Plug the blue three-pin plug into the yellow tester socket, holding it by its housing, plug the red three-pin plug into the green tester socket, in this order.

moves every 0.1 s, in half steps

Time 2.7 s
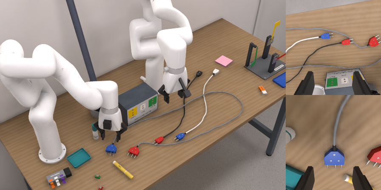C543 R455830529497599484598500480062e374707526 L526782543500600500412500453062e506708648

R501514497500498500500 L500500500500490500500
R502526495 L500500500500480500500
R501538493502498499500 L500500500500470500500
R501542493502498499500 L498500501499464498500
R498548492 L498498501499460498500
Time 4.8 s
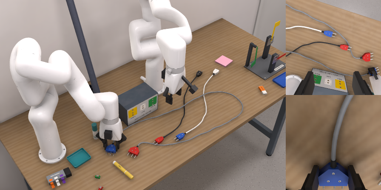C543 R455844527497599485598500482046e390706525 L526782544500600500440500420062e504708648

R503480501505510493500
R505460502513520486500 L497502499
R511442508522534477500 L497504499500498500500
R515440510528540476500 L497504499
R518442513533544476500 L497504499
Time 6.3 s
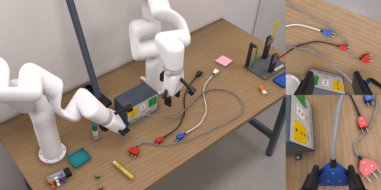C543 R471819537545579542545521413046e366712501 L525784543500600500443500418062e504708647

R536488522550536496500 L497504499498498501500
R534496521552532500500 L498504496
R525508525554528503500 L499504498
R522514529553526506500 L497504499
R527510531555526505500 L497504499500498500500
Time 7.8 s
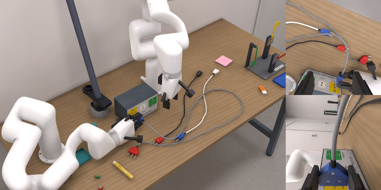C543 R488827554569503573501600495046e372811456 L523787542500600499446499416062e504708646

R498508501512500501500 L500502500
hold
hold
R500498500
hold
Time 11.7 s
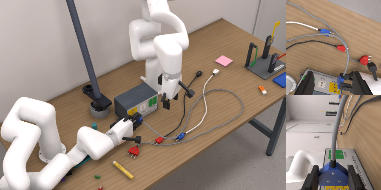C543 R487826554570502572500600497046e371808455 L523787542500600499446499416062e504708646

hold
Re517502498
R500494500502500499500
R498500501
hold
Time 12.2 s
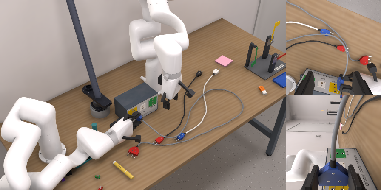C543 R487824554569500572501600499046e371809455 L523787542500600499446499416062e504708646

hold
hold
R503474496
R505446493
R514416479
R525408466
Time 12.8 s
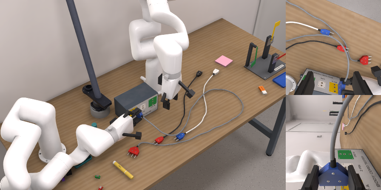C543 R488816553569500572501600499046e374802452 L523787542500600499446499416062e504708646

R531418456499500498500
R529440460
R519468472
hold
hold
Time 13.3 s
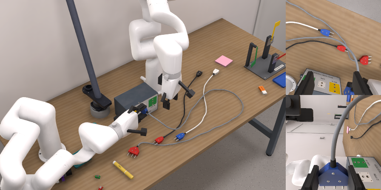C543 R493803545569500572502600498046e373794450 L523787542500600499446499416062e504708646

hold
hold
hold
R500506500
R497516499501498502500
R496530500502494504500
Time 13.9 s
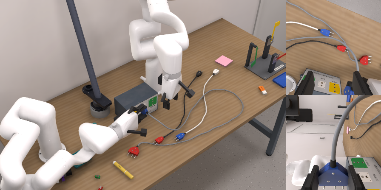C543 R493804545569500572501600499046e372795451 L523787542500600499446499416062e504708646

R491542500501490506500
R485552501502488508500e475508509
R479558500500488509500e473494505
R472560499503484510500e476480501
R467558497501484511500e484460495
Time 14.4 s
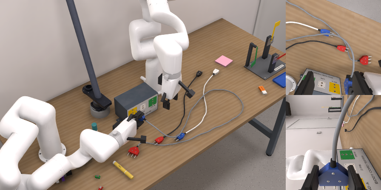C543 R489816546562503579496600500046e366797453 L523787542500600499446499416062e504708646

R461554495502484512500e489442492
R456546498500484513500e501424488
R457538496499484514500e510408488
R458526497499486514500e519396492
R461514495501490515500e523390497
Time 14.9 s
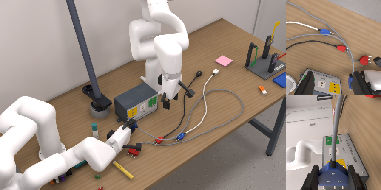C543 R479827544551508585485599500046e366779451 L523787542500600499446499416062e504708646

R469502496501496515500e525390505
R478492496501500515500e527390513
R487484498500504513500e528396519
R497482495502508512500e527404526
R505480493501512511500e525412530
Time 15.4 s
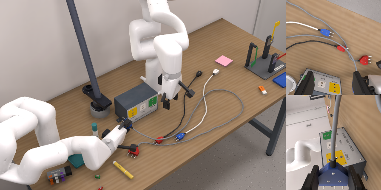C543 R474825543551513585474596501046e372754454 L523787542500600499446499416062e504708646

R511478492501514511500e522420534
R513478491501516511500e519428535
R517480489502516508500e516438535
R517484489503516505500e515448533
R519486488503514505500e513456529
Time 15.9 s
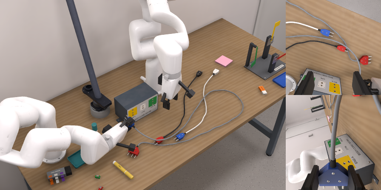C543 R478820541560517578467594505046e376737463 L523787542500600499446499416062e504708646

R516488492502512504500e509466525
R511490492500508504500e505478518
R507494496501506502500e501488511
Re500496504
R500500500
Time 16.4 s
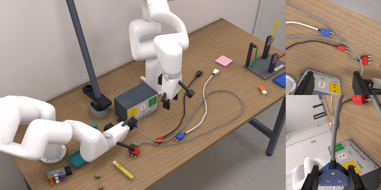C543 R480818540565518574465593508046e378732466 L523787542500600499446499416062e504708646

hold
hold
R508504511498500492500
R518508525495500482500
R525516539492500472500
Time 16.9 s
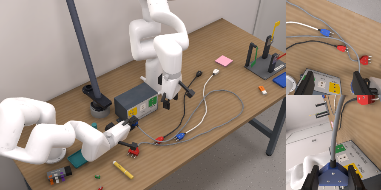C543 R482819543566514574472596507046e381735463 L523787542500600499446499416062e504708646

R529524546492502468500
R528532553490502464500
R525536552491502466500
R517532541491502475500
R508526528494502485500
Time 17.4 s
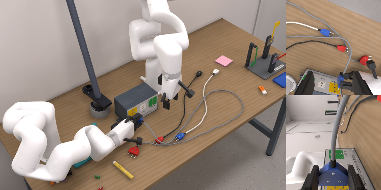C543 R488827554569501573497600501046e398753454 L523787542500600499446499416062e504708646

R502516512496502493500
R500506504
hold
hold
hold
R495502507
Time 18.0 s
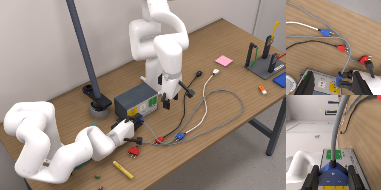C543 R488828555569501572499600500046e400756453 L523787542500600499446499416062e504708646

R489504513501500497500
R486504516
R489502513500502500500
R491500514
R491500514
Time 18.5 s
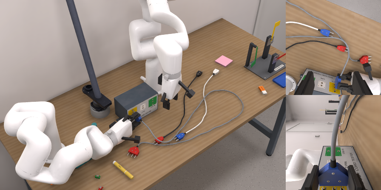C543 R485829558570500572500600500046e401758453 L523787542500600499446499416062e504708646

R492500511500498500500
R492500511
R493500508
hold
hold
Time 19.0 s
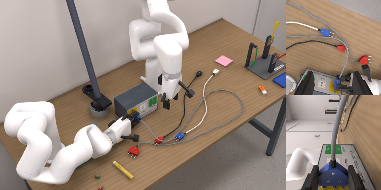C543 R484829559569500572500600500046e402758453 L523787542500600499446499416062e504708646

R490498512
R483498520
R478498527500496500500
R476498531503494501500
R475498534503492501500
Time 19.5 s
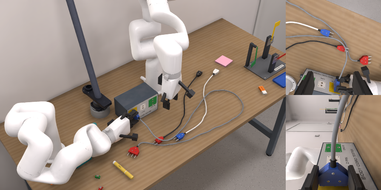C543 R483829561570500571500600500046e402759453 L523787542500600499446499416062e504708646

R472496537
R470496541501490502500
R470496538
R471496540
hold
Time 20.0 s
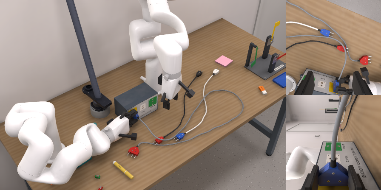C543 R482829562570500571500600500046e402759453 L523787542500600499446499416062e504708646

R471496540503488501500
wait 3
R480496526500492500500
R491498514500494500500
R499498503500496500500
R505500493500498500500
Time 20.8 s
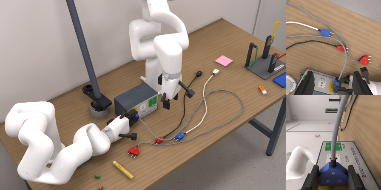C543 R482829562570500571500600500046e402760453 L523787542500600499446499416062e504708646

R507500492
hold
hold
R500500500
hold
hold
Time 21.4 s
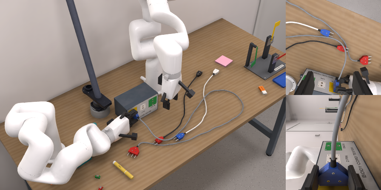C543 R482829562570500572500600500046e402759453 L523787542500600499446499416062e504708646

hold
R500500500500500500510
R500500500500500500506
hold
hold
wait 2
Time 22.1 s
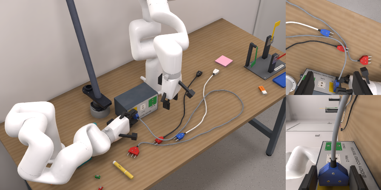C543 R482829562570500572500600500052e402759453 L523787542500600499446499416062e504708646

R500500478 L482508491500486500500
R496498454 L464516483500470500500
R491496432 L443528473500454500500
R482492432500500500500 L438532467500444500500
R477488426 L429538465500440500500
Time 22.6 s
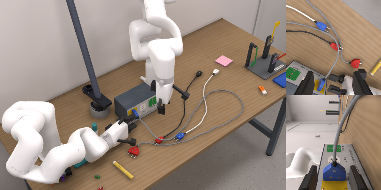C543 R481828551570500571500600500052e393753453 L514792538500600500470500405062e504707642

R471484427 L430540467500438500500
R467484429 L433540467498436501500
R462482432e441436542 L436544468498436501500
R459482436e447436550 L439548469498436501500
R458480436e454438554 L440552473500438500500
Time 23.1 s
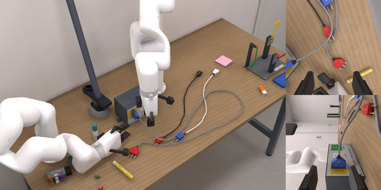C543 R473824534570501571500600499052e376738462 L498802530500600500522500403062e505706631

R456480437e459444555 L445554473498438501500
R454480438e466448556 L448558475498438501500
R454480438e474454554 L455564479498436501500
R452480439e481460553 L458570481500438500500
R452480439e485466549 L467574485500442500500
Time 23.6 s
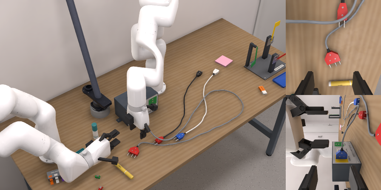C543 R462819520570501571499600499052e369725477 L486817524500600500568500427062e507708616

R453480441e488472542 L477572490498448501500
R459482447e492480531 L487562493498456501500
R466486457 L494552497498466501500
R482490474 L497532499
L500514500500492500500
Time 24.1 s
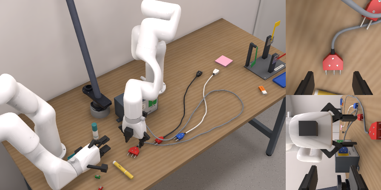C543 R453816509570501571499600500052e367719485 L483831522500600500588500453062e509711606

R500498500
L502500499500500500500
L501500502
L501506502
L498516501
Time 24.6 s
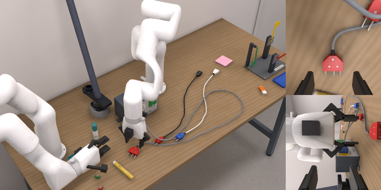C543 R452816509570500571500600500052e367720485 L483831522500600500589500454062e509712606

L499532503
L499540503
L500544500
L500546500
L500542500
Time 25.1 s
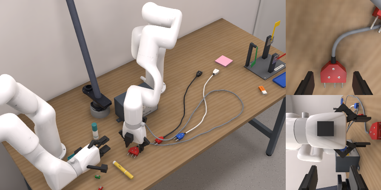C543 R453816509570500571500600500052e367720485 L482840522500600500589500454062e510714599

L500530500497502499500
L500516500
hold
hold
hold
L500500500500500500471
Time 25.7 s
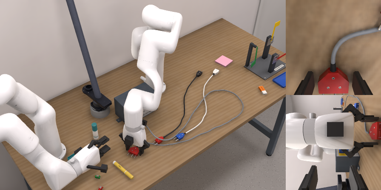C543 R453816509570500571500600500052e367720485 L483844522500600499588499453062e510716597

hold
hold
hold
hold
hold
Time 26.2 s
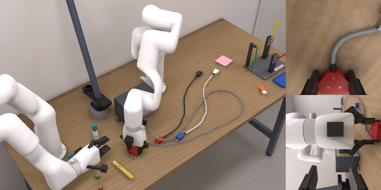C543 R453816509570500571500600500052e367720485 L483845522500600499588499453046e510716597

hold
hold
hold
hold
L508494485e492502497
L514488466e489504492
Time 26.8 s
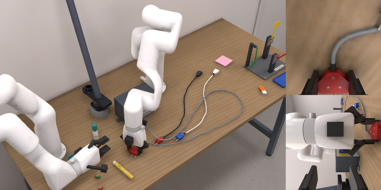C543 R453816509570500571500600500052e367720485 L483844522500600499588499453046e510716597

L526484439
L531484422
L536478418
L532472424
L520478453
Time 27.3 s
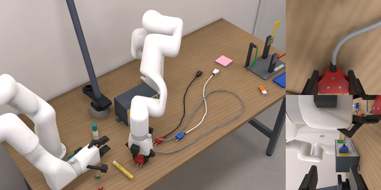C543 R453815509570500571500600500052e367720485 L490839505500600499588500453046e511720590

L510492481
L499500498
hold
hold
hold
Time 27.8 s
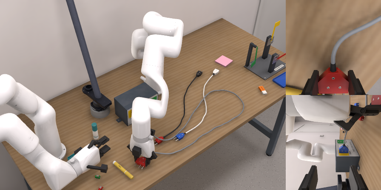C543 R453816509570500571500600500052e367720485 L491838502500600499588499453046e511721589

L502478504495510507500
L502456508488524515500
L508434516480538522500
L510434531476546526500
L516440543469550527500
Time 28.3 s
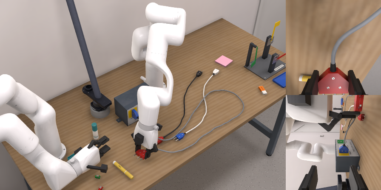C543 R452816509570500571500600500052e367720485 L492827507484598488573503432046e514714600

L521450552466550525500
L524464558464548521500
L525472561465544519500
L527478565464542517500
L526480567459542517500
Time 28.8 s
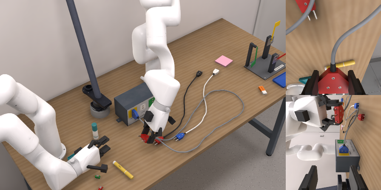C543 R453816509570500571500600500052e367720484 L498819521461587470543488410046e508707621

L528486571457542516500
L530488575452542516500
L531492576450540513500
L530494579447538512500
L531500581445536511500
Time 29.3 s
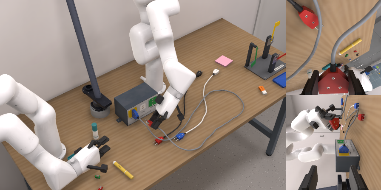C543 R453816509570500571500600500052e367720484 L505817539441567454516454412046e501707635

L530502583442534510500
L530508583441532508500
L529510582440528507500
L528516583440524507500
L527520581437522506500
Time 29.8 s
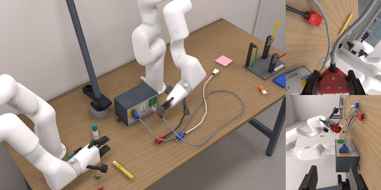C543 R453815509570500571500600500052e367720485 L512819558427538443501418443046e509706632

L524526580437520506500
L521528575437516504500
L515532567439512505500e656556449
L508534554443510503500
L503530539454506504500
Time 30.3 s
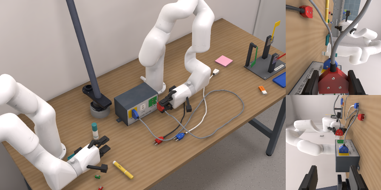C543 R453816509570500571500600500052e367720485 L516825573421507440499401490046e542715619

L499522523470504502500
L498514513483502502500
hold
hold
hold
L493504504499500498500
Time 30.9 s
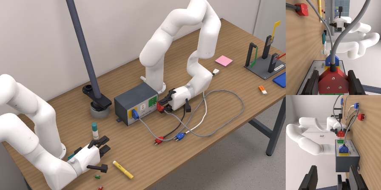C543 R453816509570500571500600500052e367720485 L516828576420500440500400500046e553723617

L485506510
L482506514499500498500
L489502513
L490500512
L492500511
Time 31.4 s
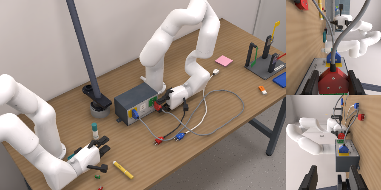C543 R453816509570500571500600500052e367720485 L513829578420500440499400501046e553723617

L492500511
L494500510
L493500508500502500500
hold
hold
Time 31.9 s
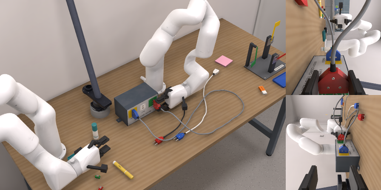C543 R453816509570500571500600500052e367720485 L512829580420500440499400501046e553723618

L492500506
L487500514
L482500518
L481500519501504502500
L480500517
